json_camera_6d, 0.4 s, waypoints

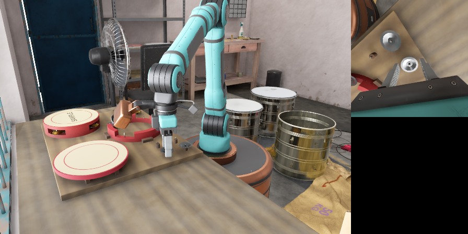R -27 99 814, 1 93 36, 16 35 -92, 54. Camera 424, 0 -94 -35
{"arm": {"position": [-0.027, 0.099, 0.814], "rotation": [0.987, -0.066, 0.145, 0.159, 0.351, -0.923], "gripper": 0.054}}

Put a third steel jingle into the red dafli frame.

{"arm": {"position": [-0.026, 0.102, 0.815], "rotation": [0.989, -0.063, 0.137, 0.151, 0.353, -0.923], "gripper": 0.040}}
